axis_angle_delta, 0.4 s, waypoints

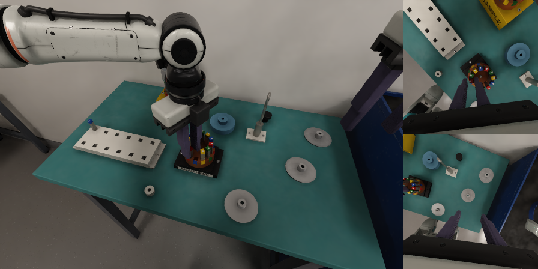R 404 -269 228, 0 0 -100, 0 -100 0, 60. L 426 56 88, 0 -1 -100, 75 -66 1, 21. Base. Head 5 49. Camera 148 6 462, 66 5 -75, 8 -100 0

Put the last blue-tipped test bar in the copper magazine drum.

left position: 1.1 3.3 3.4; rotation: 0.00 -0.01 1.00 3.0
base: 0.0 0.0 0.0
